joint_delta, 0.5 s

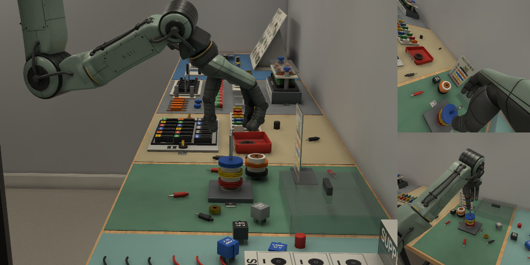R joints 27 -2 121 23 -89 -36, 498 -104 168, 1 -1 -100, 97 25 1, 62, tips 20 16 149, 28 97 150, 5 97 150, -16 97 146. Torso joints 821. Camera 320 -1326 515, 8 95 -29, 100 -9 0

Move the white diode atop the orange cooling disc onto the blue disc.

R345534492355540729495t500506500i500496500m500497500r500495500
